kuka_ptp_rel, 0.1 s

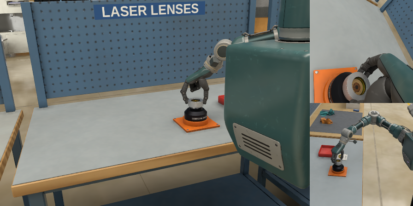R joints 110 55 -118 101 97 -40 3, 578 -167 97, 0 -2 -100, 76 65 -1, 51, tips 14 12 124, 23 79 125, 6 78 125, -10 42 56, -22 41 51. Torso joints 653. Base. Camera -269 458 432, 84 -44 -31, -48 -88 -4

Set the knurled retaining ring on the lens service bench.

PTP_REL {A1 -3.06, A2 -0.44, A3 4.67, A4 -3.05, A5 5.06, A6 -4.40, A7 -10.51}
GRIP(36.2)
SET_torso({t1 -4.2})
